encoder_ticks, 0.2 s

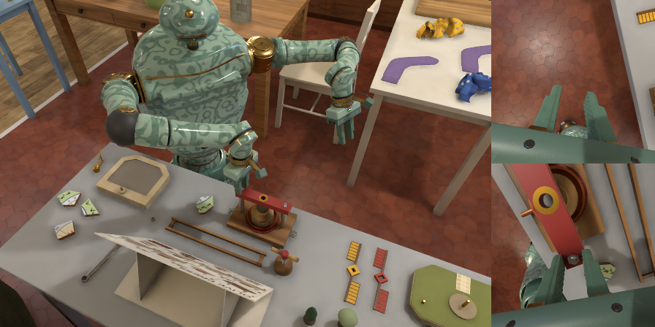R joints 123 11 -111 98 133 -85 76, 471 -7 151, 0 0 -100, 49 -87 0, 24. L joints 85 78 -59 126 114 -112 94, 473 373 202, 34 8 -94, 21 -98 0, 30. Torso joints 227. Base. Camera 1106 -293 1008, -61 29 -73, 44 90 -1
3451,2173,786,3163,3558,1081,2913,24,3015,2937,1375,3476,3346,769,3115,30,227,0,0,2048

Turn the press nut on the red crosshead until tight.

3397,2188,848,3157,3542,1006,2646,24,3015,2937,1375,3476,3346,769,3116,30,227,0,0,2048
